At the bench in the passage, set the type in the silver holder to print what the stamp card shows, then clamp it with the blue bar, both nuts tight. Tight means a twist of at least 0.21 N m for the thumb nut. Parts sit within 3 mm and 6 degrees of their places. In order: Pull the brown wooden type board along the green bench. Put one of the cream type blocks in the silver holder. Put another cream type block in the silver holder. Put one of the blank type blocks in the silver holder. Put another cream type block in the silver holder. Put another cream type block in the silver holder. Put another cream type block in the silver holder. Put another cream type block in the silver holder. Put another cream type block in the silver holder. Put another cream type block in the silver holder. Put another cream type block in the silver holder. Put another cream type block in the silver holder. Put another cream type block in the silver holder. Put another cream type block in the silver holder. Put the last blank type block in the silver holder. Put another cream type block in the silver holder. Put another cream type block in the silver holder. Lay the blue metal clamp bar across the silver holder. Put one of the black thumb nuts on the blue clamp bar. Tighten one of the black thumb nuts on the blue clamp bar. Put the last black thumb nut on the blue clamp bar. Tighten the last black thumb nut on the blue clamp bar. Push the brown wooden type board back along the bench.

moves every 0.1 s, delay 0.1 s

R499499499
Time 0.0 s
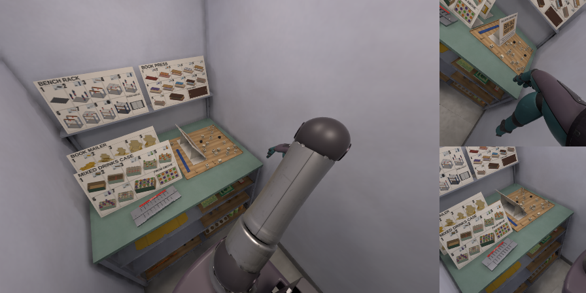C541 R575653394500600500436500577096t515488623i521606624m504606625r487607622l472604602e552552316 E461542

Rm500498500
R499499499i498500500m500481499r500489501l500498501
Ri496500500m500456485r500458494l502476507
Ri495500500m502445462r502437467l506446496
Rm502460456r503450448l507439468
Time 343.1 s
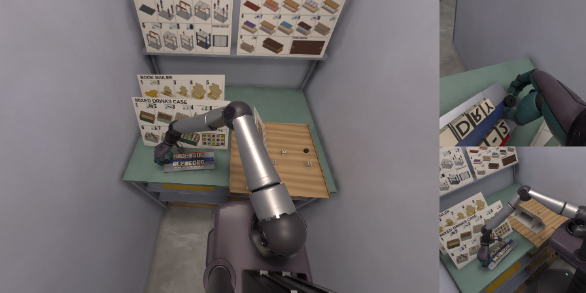C557 R424698354498600499419497442033t515523624i524570625m507571625r491540566l479539560e514597343 E503557

R501498500499476501500t500506500i500496500m500495500
Rt500505500i500495500m500494500
Rt500505498i499498499m500497499
Rt501515496i499492498m499493497r499500498l500500498
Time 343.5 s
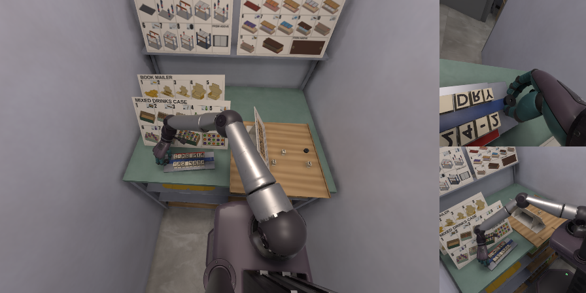C557 R424698354498600497440496420023t515528625i524565626m507566626r491540566l479539560e508606342 E503557

R500499500500503500500t501521493i498491497m499491495r500500497l501500497
R500499499500519500500i499491497r500500497
R500498499500539500500t501521493i498490497m500490496r500500497l501501497
R500498499500554500500t501523492i498489497m500489496r500500497
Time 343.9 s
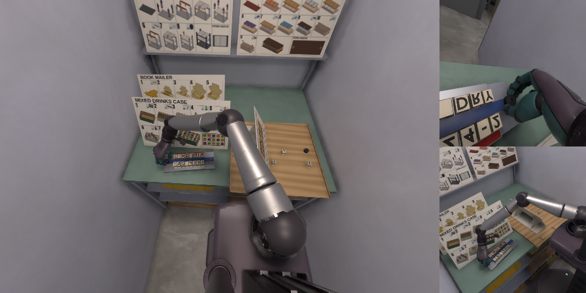C557 R424698354498600497431496428020t516530624i524563625m506565625r490540563l479539557e509605343 E503557

R500498499500560500500t501524491i498488496m500488495r500500497l500500498
R500498498500561500500t501526490m500487495r500500497l500500498
R500499498501561501500t502528489i498487495l500500498
R500499498501560500500i498488496m499486494r500501497l500501498
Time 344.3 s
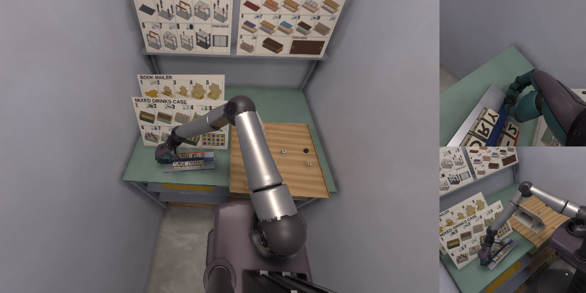C557 R423698353497600498400497491019t515530624i524562625m507565625r490540559l479540554e515590342 E503557

R500499498501560500500l500501498e434454449
R501499499501556500500
R501499500501552499500r499501499l500501499
R501499500501547499500t504526490
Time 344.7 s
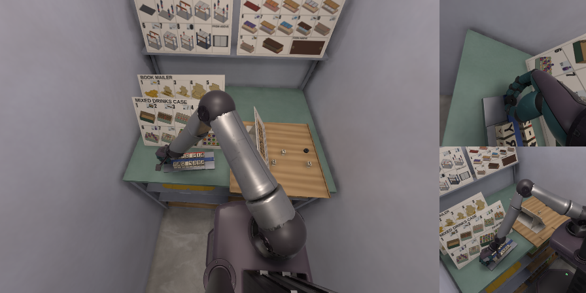C557 R424698353497600501418497558018t514531624i524562625m506566625r491541557l478541552e498574328 E503557

R501498500502541499500e434495425
R501497500502535500500r500502499e450503438
R501498500501532500500e472506465
R500498500501535500500e490509493
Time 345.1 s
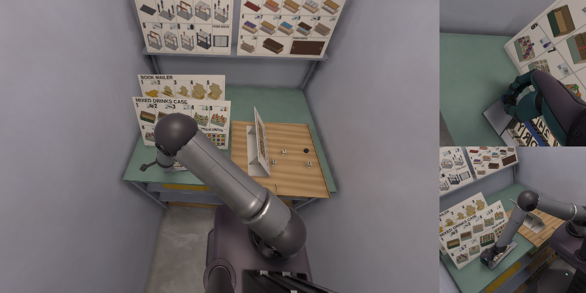C557 R424698354498600503455496589019t515531624i524562625m506565625r490543556l478542551e476571304 E503557

R500498501500545499500
R501498499499545499500t502525491m500487495
R502498498499531499500
hold
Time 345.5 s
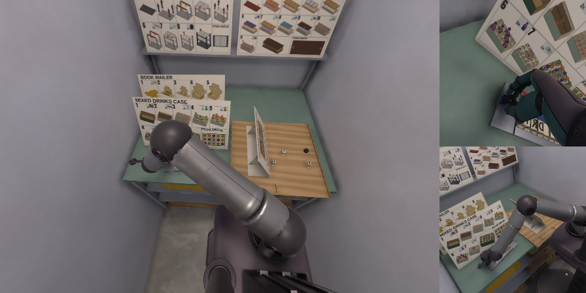C557 R423698354499600504503496600019t515531624i524562625m507565625r490543556l478542551e473575303 E503557

Rt502523492i497489497
hold
Rt502521492i497489496
Rt501512496i499493498m499493497
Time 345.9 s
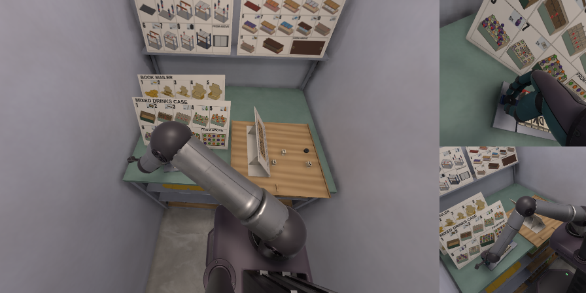C557 R424698354500600504510496599019t516531624i524564626m507566626r490543556l478542551e473576303 E503557

Rt500501500i500499500m500499500
Rt500498500i500502500m500502500
Rt500496500i500504500m500504500
Rt499493499i500506499m500506499r500499502l500499501
Rt499494500r500498504l501498503
